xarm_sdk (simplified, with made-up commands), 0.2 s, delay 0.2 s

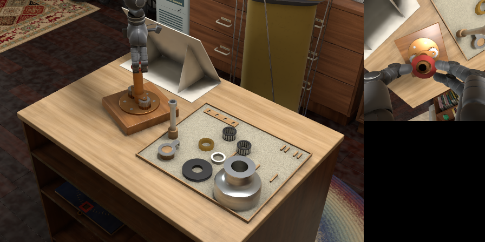R 632 -481 212, -1 0 -100, 94 34 -1, 47, tips 0 -38 163, 15 32 161, -15 32 160. Base. Camera 2101 -10 1175, -77 -16 -62, -21 98 0
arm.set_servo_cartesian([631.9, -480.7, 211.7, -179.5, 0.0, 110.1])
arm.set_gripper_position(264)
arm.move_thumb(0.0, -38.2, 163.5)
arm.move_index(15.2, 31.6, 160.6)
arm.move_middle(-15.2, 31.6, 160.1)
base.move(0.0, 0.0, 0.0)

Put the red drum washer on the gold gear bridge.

arm.set_servo_cartesian([632.1, -487.6, 206.8, -179.3, 0.3, 110.1])
arm.set_gripper_position(179)
arm.move_thumb(0.0, -29.2, 159.5)
arm.move_index(15.2, 26.6, 159.6)
arm.move_middle(-15.2, 28.6, 160.1)
